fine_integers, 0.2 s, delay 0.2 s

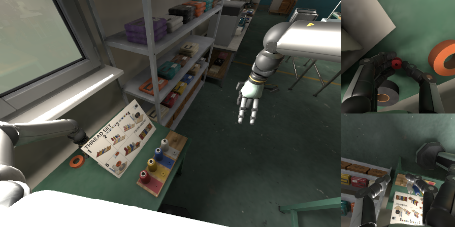R 607 -247 1221, 3 0 -100, -100 0 -3, 34, tips 0 -27 145, 23 103 129, 0 25 147, -23 102 130. L 414 588 822, 0 0 -100, -49 87 0, 20, tips 0 16 144, 23 -13 145, 0 -21 147, -23 -13 145. Base. Camera 134 15 1649, 65 11 -75, 16 -99 0
60678,-24714,122134,-22108,22085,-356,3364,0,-2672,14487,2303,10299,12864,0,2462,14660,-2303,10150,13024,41361,58776,82199,7887,-30381,-69,1964,0,1599,14381,2303,-1263,14466,0,-2135,14700,-2303,-1289,14470,0,0,0

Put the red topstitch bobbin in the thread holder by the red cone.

60636,-24720,122167,-22098,22076,-347,3376,0,-2708,14461,2303,10324,12823,0,2502,14654,-2303,10294,12924,36900,58516,84752,7870,-30291,-98,506,0,880,14108,2303,-1224,14452,0,-848,14307,-2303,-1250,14455,-4,0,-3
